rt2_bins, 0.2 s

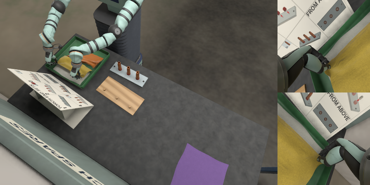R 658 -123 41, -20 1 -98, 98 -4 -20, 0, tips 14 28 104, 18 39 104, 6 39 104. L 666 91 41, -20 0 -98, -98 3 20, 0, tips 14 -28 104, 18 -40 105, 3 -37 105. Base. Camera 989 728 1028, -38 -19 -91, -48 88 2

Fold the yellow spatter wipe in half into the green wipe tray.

0 130 128 125 129 129 128 255 128 128 128 128 128 128 128 128 128 130 128 125 128 128 128 255 128 128 128 128 128 128 128 128 128 128 128 128
